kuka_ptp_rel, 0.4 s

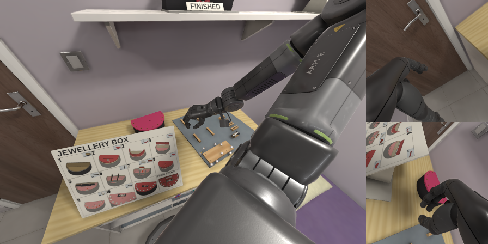R joints 5 135 -51 133 67 19 20, 298 -394 202, 20 -1 -98, 83 54 16, 13, tips 15 33 124, 24 61 125, 6 61 125, -10 40 66, -22 39 59. L joints 86 40 -57 45 82 -74 -27, 658 378 280, -1 0 -100, -89 45 1, 96, tips 15 13 123, 23 -104 125, 6 -106 126, -10 -40 66, -21 -39 59. Torso joints 312. Base. Head -47 43. Camera 61 -60 627, 47 -54 -70, -73 -68 2

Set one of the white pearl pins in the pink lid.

R: PTP_REL {A1 -0.07, A2 -6.46, A3 -13.33, A4 -0.19, A5 -10.18, A6 4.01, A7 -12.45}
R: GRIP(16.9)
R: SET_little({little_x 0.9, little_y 0.1, little_z -0.2})
L: PTP_REL {A1 0.01, A2 -0.05, A3 0.00, A4 -0.15, A5 0.02, A6 0.01, A7 -0.10}
